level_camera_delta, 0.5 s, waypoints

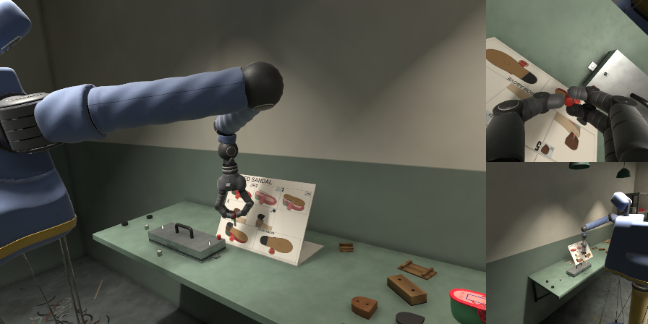R -69 472 1271, 2 100 -1, -99 2 16, 2, tips 0 -15 159, 15 11 160, -15 10 160. Base. Camera 620, -2 20 98, 100 8 0

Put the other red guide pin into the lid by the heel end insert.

R339504628500499500498t500503499i500497499m500498499 B500500500
